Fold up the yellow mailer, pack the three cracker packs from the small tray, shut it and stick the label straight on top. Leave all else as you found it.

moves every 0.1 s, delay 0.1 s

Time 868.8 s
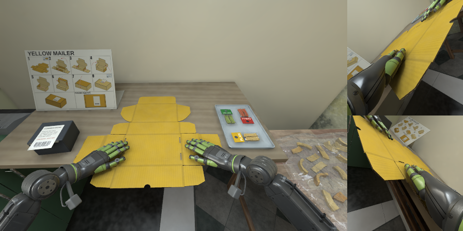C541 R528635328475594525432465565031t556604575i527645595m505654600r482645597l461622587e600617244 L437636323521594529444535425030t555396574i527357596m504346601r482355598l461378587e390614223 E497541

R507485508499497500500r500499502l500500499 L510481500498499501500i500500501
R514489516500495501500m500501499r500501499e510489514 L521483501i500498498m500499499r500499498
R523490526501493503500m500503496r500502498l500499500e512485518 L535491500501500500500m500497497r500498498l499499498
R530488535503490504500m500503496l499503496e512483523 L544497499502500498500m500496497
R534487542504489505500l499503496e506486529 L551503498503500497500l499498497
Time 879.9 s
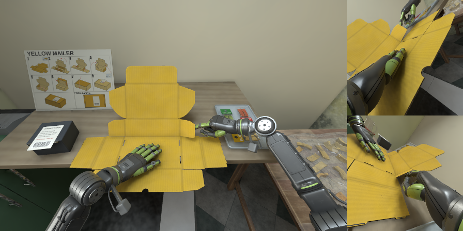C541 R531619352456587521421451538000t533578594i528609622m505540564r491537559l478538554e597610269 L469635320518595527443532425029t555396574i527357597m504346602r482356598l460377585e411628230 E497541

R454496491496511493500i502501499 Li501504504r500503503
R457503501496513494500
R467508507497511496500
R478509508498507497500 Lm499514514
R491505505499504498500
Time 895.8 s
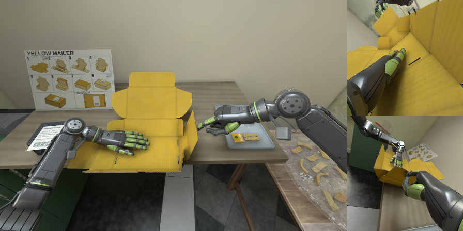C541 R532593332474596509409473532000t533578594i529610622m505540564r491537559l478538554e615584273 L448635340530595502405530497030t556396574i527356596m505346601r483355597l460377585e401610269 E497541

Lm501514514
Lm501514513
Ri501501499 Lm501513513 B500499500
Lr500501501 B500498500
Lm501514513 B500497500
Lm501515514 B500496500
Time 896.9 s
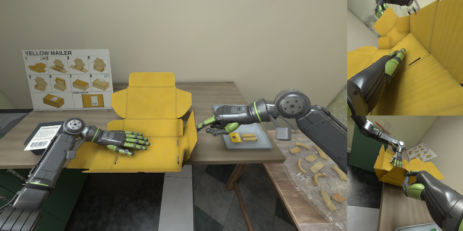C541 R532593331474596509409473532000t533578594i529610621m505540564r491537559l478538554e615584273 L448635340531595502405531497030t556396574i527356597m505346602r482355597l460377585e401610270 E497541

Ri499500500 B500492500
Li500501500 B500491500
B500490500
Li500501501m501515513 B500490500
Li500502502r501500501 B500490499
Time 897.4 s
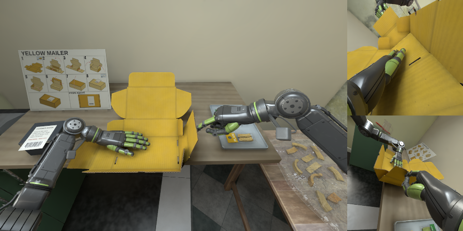C541 R532593331474596509409472532000t533578594i528610621m505540564r491537559l478538554e615584273 L448635340531595503405531497030t556396574i527357596m505346602r482355597l460377585e401610270 E497541

B500489499
Lm500515514 B500489500
Ri501501499 Li499500501r500499499 B500489501
Lr499500500 B499489500
Li499501502r499499498 B499489500
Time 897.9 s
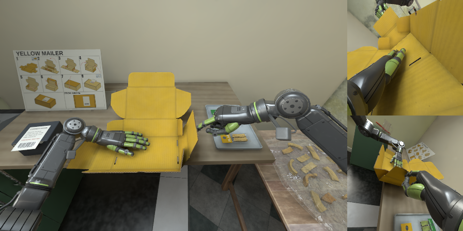C541 R532593331474596509409472532000t533578594i528610621m505540564r491537559l478538554e615584273 L447635340531595503405531497030t556396574i527357597m505347602r483355598l460377585e401610269 E497541

B500490500
Ri501500500 Li500502502r500500499 B500490500
Ri500500501 Lm501515514 B500490500
B500490500
Li501501501 B500490500
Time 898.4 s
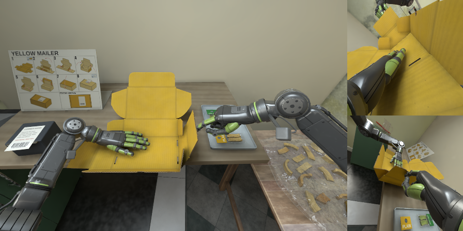C541 R532593331474596509409472532000t533578594i529610621m505540564r491537559l478538554e615584273 L447635340531595503405531497029t556396574i526357597m504347602r482356599l460377585e401610269 E497541

Ri500501499 B500491500
Ri500502499 B500492500
Ri500502499 Lm501514513r500499497 B500492500
Ri500501499 Lr500499497 B500493500
Lr500499496 B500494500
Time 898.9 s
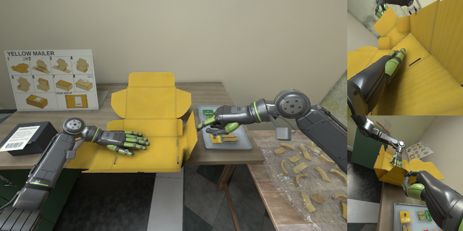C541 R532593331474596509409472532000t533578594i529610621m505540564r491537559l478538554e615584273 L447635340531595503405531497029t556396574i527357597m505347603r483356599l460377585e401610269 E497541

Lr500498495 B500495500
Lm500513513r500498495 B500496500
Ri499500500 Li500500501r500500501 B500496500
Ri499499500 Lr500502504
Li500501501 B500498500
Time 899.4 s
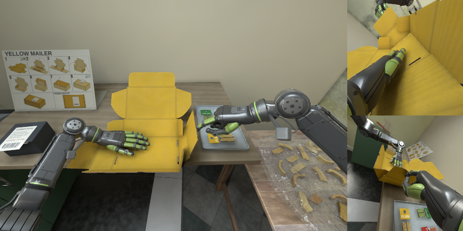C541 R532593331474596509409472532000t533578594i529610621m505540564r491537559l478538554e615584273 L447635340531595502405531497031t556396574i527356596m505346601r483354594l460377585e401610269 E497541

Lm500514514r500501501
Ri501501500 Li500501501 B500495500
Lm500513513 B500490500
Li500500499m500514513 B500488500
Ri500500501
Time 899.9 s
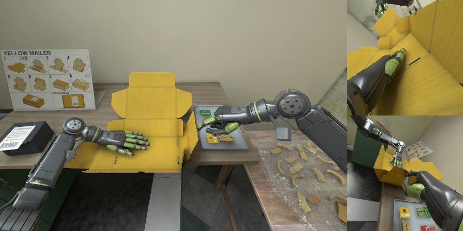C541 R533593332474596509409473532000t533578594i528609621m505540564r491537559l478538554e616584273 L448635340531595502405531497030t556396574i527357597m504346602r483355597l460377585e402610270 E497541

Li500500499
Ri500501500 Li500500498m500513512
Li500500498
Li501500498r500501501
Li501500498
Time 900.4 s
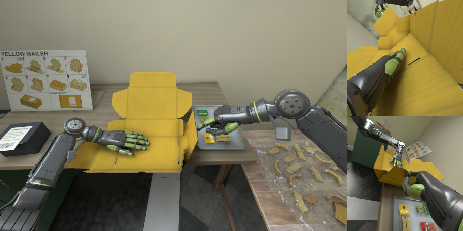C541 R532593331474596509409472532000t533578594i529609622m505540564r491537559l478538554e615584273 L448635340531595502405531497030t556396574i526356597m504346601r483355597l460377585e401610270 E497541

Ri501501499 Li501499496r500501502
Li501498495m501514513r500501502
Li501497494r500501501
Ri500502500 Li500501500m501515514r500501501
R502497499 L499498499500500501500i500502503
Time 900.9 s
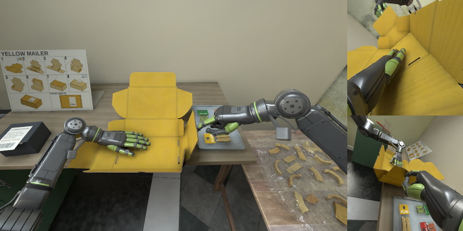C541 R532593331474596509409472532000t533578594i529609621m505540564r491537559l478538554e615584273 L448636340530595502405530497032t556396574i527354592m504346601r483355597l460377585e401610270 E497541

R510491498 L498493499499500503500i499504506
R517486498500501500500i500502499 L498490498498500506500m501513512
R518484497i500502499 L500486498i500501502m500511509
R512485497500501500500i500500499 L501483498i500499500m500510508r500499499
R497487499500501499500i500498500 L497483498m500505503
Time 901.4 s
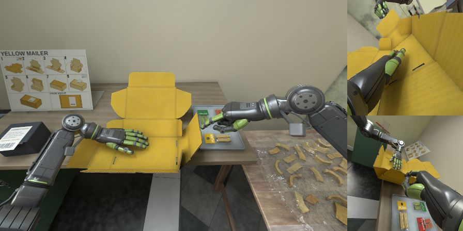C541 R538589331474596509410472533000t533578594i529612621m505540564r491537559l478538554e618581270 L448631339528596501404528497025t556396574i527358597m505356611r483356598l460377585e400608270 E497541

R479490500499501498500 L490485498m499492494
R462493500499500497500 L479491498m499488490
R451497501499500496500 L467496497m500488489
R447505502499501495500 L454498495m500493493
R448513502499502495500 L446498494m500496496
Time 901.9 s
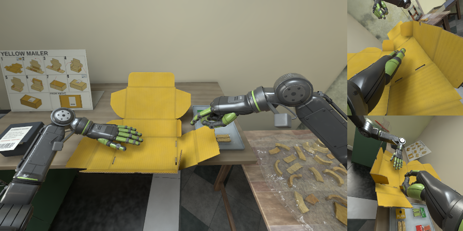C541 R525585331478597508409476534000t533578594i529610621m505540564r491537559l478538554e610581282 L439625338526597501404526497028t556396574i527356597m504350606r483355597l460377585e396605270 E497541

R450517502499502495500 L443497493
R452521502499501496500 L444497493
R456527503499501497500 L446497494
R463534503499501497500 L452498492e482478497
R472541503 L464497487500499499500e482484489
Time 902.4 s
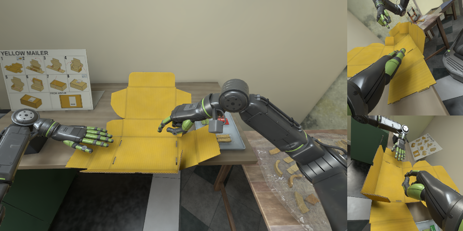C541 R500595333486599505408485537000t533578594i529610621m505540564r491537559l478538554e590586297 L410625335527596501404527497030t556396574i527356597m504346602r483355597l460377585e387597267 E497541

R478545503 L476497479501496496500e484496478
R483545502500500500500 L489498467501493492500
R487539502 L496497458502490490500
R493528500 L500498455502489489500e482502437
R499519500 L502497456501490489500e488501440
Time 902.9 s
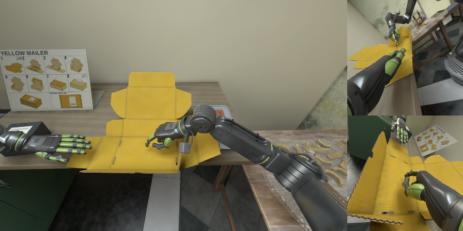C541 R488618335489599504408488538000t533578594i529610621m505540564r491537559l478538554e581596296 L399624322536593506408537488030t556396574i527356597m504346602r483355597l460377585e378596250 E497541

R504514498 L503497463501492491500e497505453
R507513498i500499501 L502499472500494493500
R507511498i500498501 L501500485500497496500
Ri499497502 L501500495
R502508499 L501500500499500500500
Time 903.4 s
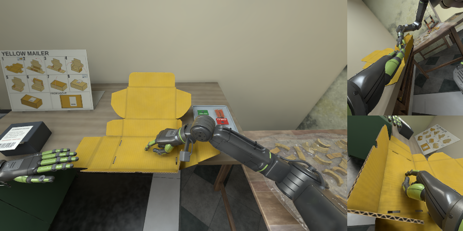C541 R488625335486599506408485537000t533578594i530616618m505540564r491537559l478538554e583600294 L399623307548587514417550477030t556396574i527356597m504346602r483355597l460377585e375597228 E497541

hold
R502506499i499491504
Ri499489505
Ri498488505
Ri498487505
Ri498486505 L502500500
Ri498486505
